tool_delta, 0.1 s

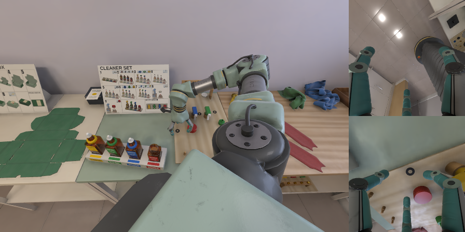R 30 605 464, 3 100 -1, 75 -2 66, 83, tips 0 -52 147, 42 24 147, -42 24 147. L -485 311 -246, 0 100 0, 14 0 99, 142, tips 0 82 147, 71 -41 147, -71 -41 147. Base. Head -52 47. Camera 659, 0 74 68, 100 0 0

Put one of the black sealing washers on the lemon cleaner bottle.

R513503505502502508482t500507499i490494491m510494491 L500500500 B500500500 E501500
